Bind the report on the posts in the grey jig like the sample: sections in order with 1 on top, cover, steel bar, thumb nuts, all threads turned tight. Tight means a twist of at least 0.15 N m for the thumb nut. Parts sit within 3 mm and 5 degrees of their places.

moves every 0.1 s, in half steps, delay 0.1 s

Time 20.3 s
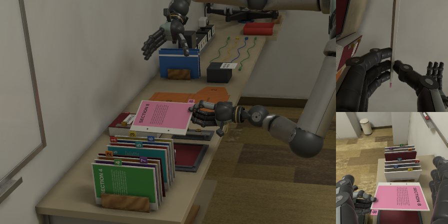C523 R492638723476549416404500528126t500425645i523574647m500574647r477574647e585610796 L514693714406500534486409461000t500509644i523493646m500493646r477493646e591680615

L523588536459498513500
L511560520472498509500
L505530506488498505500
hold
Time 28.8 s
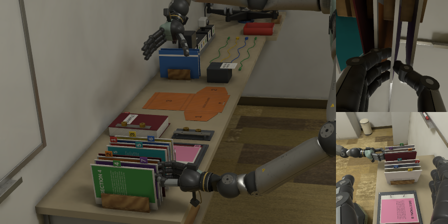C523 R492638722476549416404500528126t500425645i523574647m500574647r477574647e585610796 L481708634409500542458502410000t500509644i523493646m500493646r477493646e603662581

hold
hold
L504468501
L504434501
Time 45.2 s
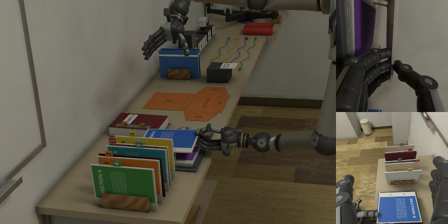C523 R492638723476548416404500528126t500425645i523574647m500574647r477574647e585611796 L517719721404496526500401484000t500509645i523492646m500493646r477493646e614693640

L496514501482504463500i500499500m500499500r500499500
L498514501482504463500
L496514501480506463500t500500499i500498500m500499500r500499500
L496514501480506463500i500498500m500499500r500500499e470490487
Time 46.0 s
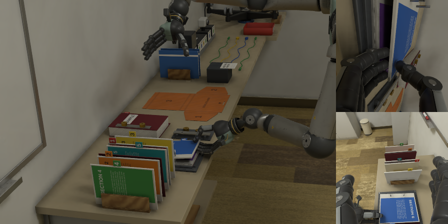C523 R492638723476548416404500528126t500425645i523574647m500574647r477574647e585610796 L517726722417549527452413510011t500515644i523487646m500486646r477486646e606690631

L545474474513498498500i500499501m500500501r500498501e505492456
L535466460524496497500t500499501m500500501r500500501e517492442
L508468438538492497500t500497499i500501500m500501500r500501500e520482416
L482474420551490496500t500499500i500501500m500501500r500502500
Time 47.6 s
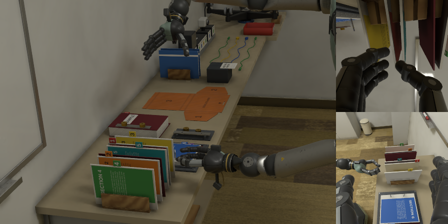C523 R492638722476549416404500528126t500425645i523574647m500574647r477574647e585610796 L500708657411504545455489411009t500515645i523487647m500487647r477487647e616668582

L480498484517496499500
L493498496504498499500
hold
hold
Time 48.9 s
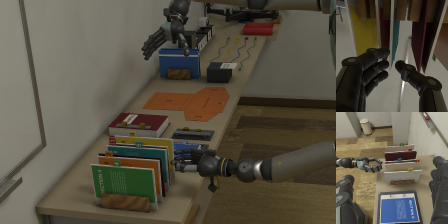C523 R492638722476549416404500528126t500425645i523574647m500574647r477574647e585610796 L496708654409500542458500409009t500514645i523487647m500487647r477487647e616670584

L466494523
L471498514500500500500
L486498506
hold
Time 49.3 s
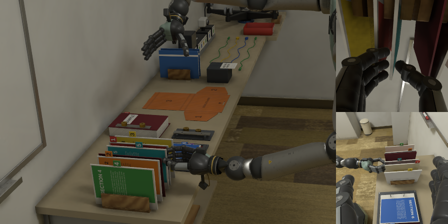C523 R492638722476549416404500528126t500425645i523574647m500574647r477574647e585610796 L488707658409500542458502409009t500514645i523487647m500487647r477487647e611673589

L504496501
Lt500496500i500504500m500504500r500504500
Lt500495500i500505500m500505500r500505500
Lt500495500i500505500m500505500r500505500
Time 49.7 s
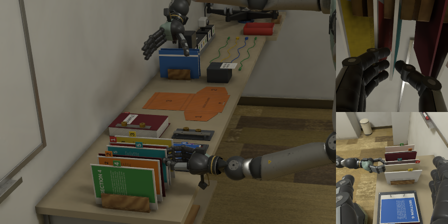C523 R492638722476549416404500528126t500425645i523574647m500574647r477574647e585610796 L488707658409500542458502409006t500513645i523489647m500489647r477489647e611674589

L502498501t500495500i500505500m500505500r500505500
Lt500494498i500503499m500503499r500503499
Lt500483491i500509496m500509496r500509496
Lt500473482i500514492m500514492r500514492
Lt500470480i500516492m500516492r500516492
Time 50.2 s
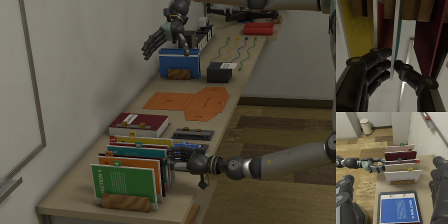C523 R492638722476549416404500528126t500425645i523574647m500574647r477574647e585610796 L488707658409500542458502409001t500511646i523492647m500492647r477492647e611674589

Lt500470481i500517492m500517492r500517492
Lt500471482
hold
L502498499
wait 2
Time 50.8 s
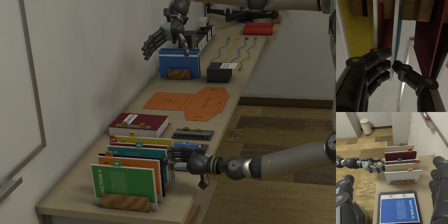C523 R492638722476549416404500528126t500425645i523574647m500574647r477574647e585610796 L488707658409500542458502409000t500509644i523492646m500492646r477493646e611673589

hold
L504468501
L502436499502500501500
L502406499501500502500e490462462
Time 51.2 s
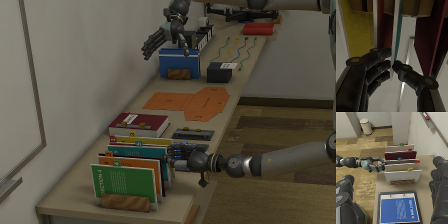C523 R492638722476549416404500528126t500425645i523574647m500574647r477574647e585610796 L489703658409500542458502409000t500509644i523492646m500492646r477493647e611673588

L504390499501500504500
L504380499500500506500
L504382501501500504500
L504382501503500505500
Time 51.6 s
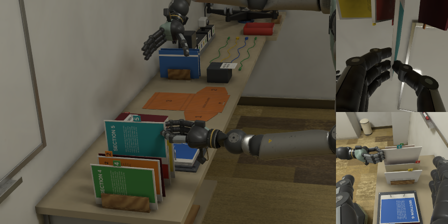C523 R492638722476549416404500528126t500425645i523574647m500574647r477574647e585610796 L489680658410498543457502410000t500509644i523492646m500492646r477493647e610663579

L507388506500500506500
L516412530489498509500
L528438560477496514500
L542474591463494518500
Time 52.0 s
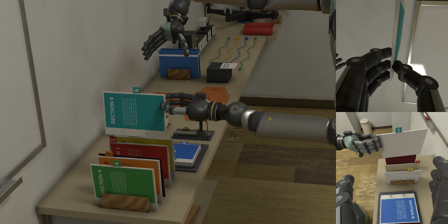C523 R492638722476549416404500528126t500425645i523574647m500574647r477574647e585610796 L492659662409496542458495409000t500509644i523493646m500492646r477492647e607655573

L549496612454492522500
L553516620452492523500
L551528617452494523500
L548546606450494521500
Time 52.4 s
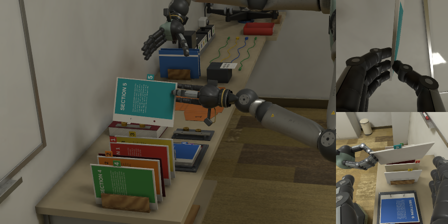C523 R492638723476549416404500528126t500425645i523574647m500574647r477574647e585610796 L501660685408495538467460414000t500509644i523492646m500492646r477493647e606671589

L545564596446492520500
L540582583447492518500
L539596574447494518500
L537604567447494518500
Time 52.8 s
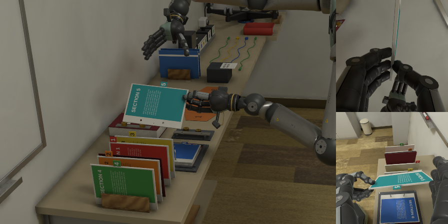C523 R492638723476549416404500528126t500425645i523574647m500574647r477574647e585610796 L510675704406497534479427435000t500509644i523492646m500493646r477493647e609685610

L534606562447494518500e508524573
L529606556447494516500
L525604549450494515500
L519584535463494514500
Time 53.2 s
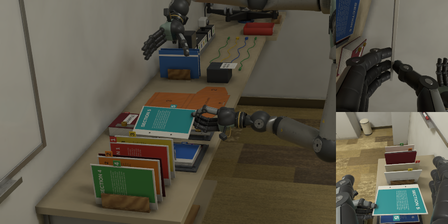C523 R492638723476549416404500528126t500425645i523574647m500574647r477574647e585610796 L516699717405498530492406468000t500509645i523492646m500493646r477493646e612691625

L511558520476496510500
L506530508486498504500
L502508501496500501500
hold
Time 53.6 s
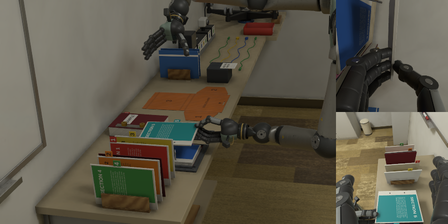C523 R492638723476548416404500528126t500425645i523574647m500574647r477574647e585610796 L518711722404497528498401483000t500510645i523493646m500493646r477494646e614692635

hold
hold
hold
L501498496
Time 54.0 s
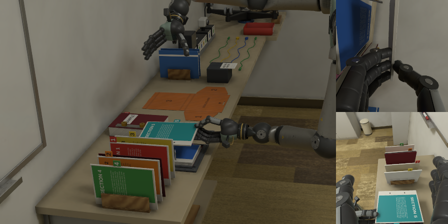C523 R492638723476548416404500528126t500425645i523574647m500574647r477574647e585610796 L518711721404498528498401483000t500510645i523493646m500493646r477494646e614692635

L499498496
hold
hold
hold
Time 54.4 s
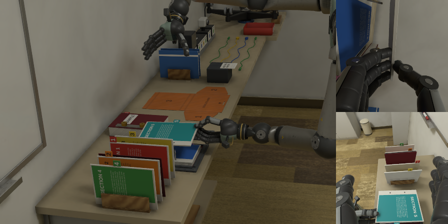C523 R492638723476548416404500528126t500425645i523574647m500574647r477574647e585610796 L517711721404498528497401483000t500510645i523493646m500493646r477494646e614692634

L502504501498500499500
L501512502
L503514503499500498500
L503514503499500498500
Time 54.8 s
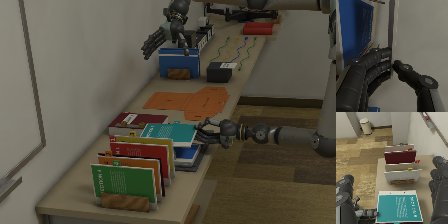C523 R492638723476548416404500528126t500425645i523574647m500574647r477574647e585610796 L517713722404499528496401484000t500510645i523493646m500493646r477494646e614692635

L502516501
L502516499
L502516499
L502514501
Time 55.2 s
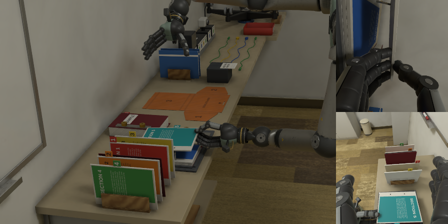C523 R492638723476548416404500528126t500425645i523574647m500574647r477574647e585610796 L517717722404500528495401485000t500510645i523493646m500493646r477494646e614693636

L502506501
hold
L502498499
hold
L501500498499500498500t500477487i500513494m500512494r500512494
L498504499492500485500t500492496i500504498m500504498r500504498
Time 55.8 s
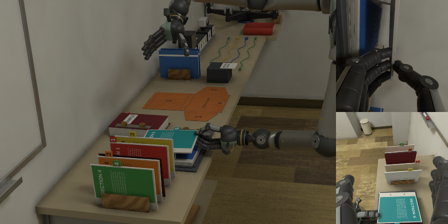C523 R492638723476548416404500528126t500425645i523574647m500574647r477574647e585610796 L517718722404500528495401485000t500510645i523493646m500493646r477494646e614693637

L498508501483502472500t500501500i500499500m500499500r500499500
L498510501480504467500
L498514501479504465500i500499500m500499500r500499500
L496514501479504465500t500500499i500499500m500499500e470492489
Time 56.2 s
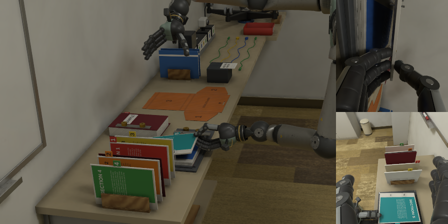C523 R492638723476548416404500528126t500425645i523574647m500574647r477574647e585610796 L517720722406520529478403495002t500512645i523492646m500492646r477492647e613692634

L494512500481504465500t500503500i500497500m500497500r500498500e451486488
L504510499486504471500t500506499i500494500m500493499r500495499e450484487
L518504497491502481500t500507500m500493500r500494499e462486487
L534492489499500489500t500503500m500496500r500494499e476490476
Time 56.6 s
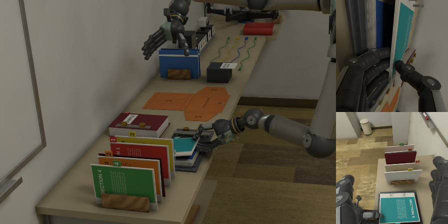C523 R492638723475548416404500528126t500425645i523574647m500574647r477574647e585610796 L517724723415545527455411509007t500514645i523489646m500489646r477489647e605690631

L544478479509498496500i500498500r500497500e488490463
L537472465520496497500r500500501e503490447
L523470450528494498500
L497474426535492496500
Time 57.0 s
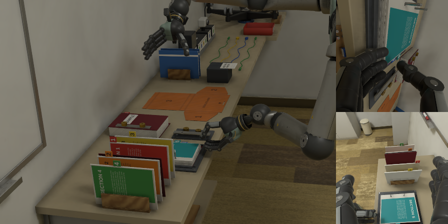C523 R492638723476548416404500528126t500425645i523574647m500574647r477574647e585610796 L524721719418548529450413503014t500517645i523485646m500485646r477484646e603688623

L473480407541492495500t500499500i500501500m500501500
L460484393545492496500t500497499r500502499
L460486393545492496500t500499500r500501500
L459486392545492494500t500498500r500502500
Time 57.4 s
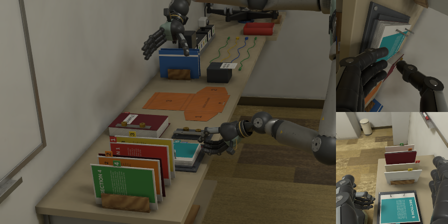C523 R492638723476548416404500528126t500425645i523574647m500574647r477574647e585610796 L520716700417541537448418476013t500516645i523485646m500485646r477485647e606680600

L460486395543492494500t500500501r500501500
L460486393543490496500
L460486395545490496500i500501500m500501500
L461486397545490496500
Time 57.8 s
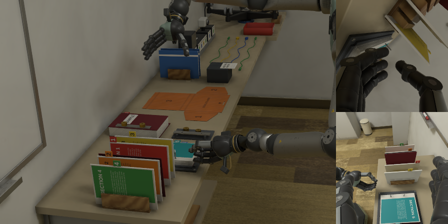C523 R492638722476549416404500528126t500425645i523574647m500574647r477574647e585610796 L511713677416531544448433448012t500515645i523486646m500485646r477487647e607666582

L461486397543490496500
L463486400543492496500
L463486400543492496500t500499499m500501500
L463488400543490496500
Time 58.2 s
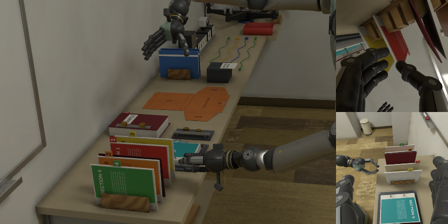C523 R492638722476549416404500528126t500425645i523574647m500574647r477574647e585610796 L502710655414519547450456426011t500516645i523487646m500486646r477487647e609657574

L464488402543490496500e501496496
L464488402543490496500
L460486407543490496500
L463494433537492496500
